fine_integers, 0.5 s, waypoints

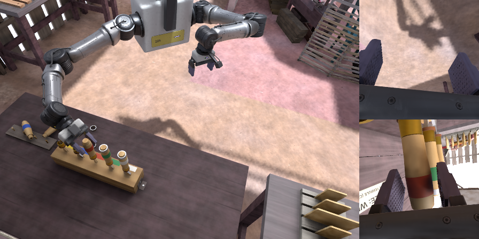R 603 -586 204, 76 41 -51, -48 88 -1, 47. L 448 3 277, 0 0 -100, 0 -100 0, 94. Base. Camera 1151 -518 983, -53 32 -79, 45 89 6
60282,-58625,20374,-5259,20583,2905,4668,44812,295,27671,-31416,-5,5,9400,0,0,0

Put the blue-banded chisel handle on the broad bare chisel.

54215,-62081,22986,-5151,20781,2793,4968,44820,292,27670,-31416,-5,3,9400,13,-1,1
